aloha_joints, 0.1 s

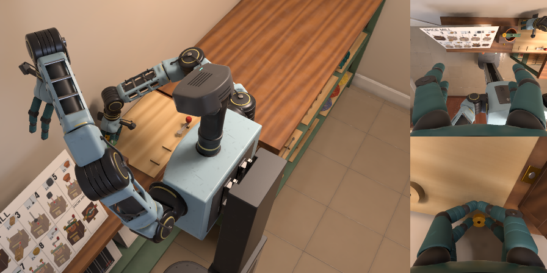R joints 84 34 -109 84 84 -64 -51, 527 -162 29, 8 1 -100, -25 97 -1, 0, tips 19 -7 127, 19 4 125, -19 18 131, -19 -17 131. L joints 170 24 -138 71 -27 115 -61, 376 212 583, 0 0 -100, 0 -100 0, 112, tips 19 66 131, 19 -66 131, -19 -66 131, -19 66 131. Torso joints 774. Base. Camera -318 835 1572, 27 -59 -76, -85 -51 9
[2.968, 0.418, -2.411, 1.236, -0.475, 2.009, -1.058, 1.00, 0.019, 0.066, 0.131, 0.019, -0.066, 0.131, -0.019, -0.066, 0.131, -0.019, 0.066, 0.131, 1.472, 0.587, -1.906, 1.466, 1.458, -1.120, -0.897, 0.00, 0.019, -0.007, 0.127, 0.019, 0.004, 0.125, -0.019, 0.018, 0.131, -0.019, -0.017, 0.131, 0.774, 0.000, 0.000, 0.000]

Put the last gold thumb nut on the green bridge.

[2.971, 0.421, -2.411, 1.243, -0.475, 2.006, -1.056, 1.00, 0.019, 0.066, 0.131, 0.019, -0.066, 0.131, -0.019, -0.066, 0.131, -0.019, 0.066, 0.131, 1.545, 0.620, -1.881, 1.531, 1.496, -1.192, -0.888, 0.00, 0.019, -0.001, 0.124, 0.019, -0.006, 0.119, -0.019, -0.010, 0.117, -0.019, 0.010, 0.117, 0.775, 0.000, 0.000, 0.000]
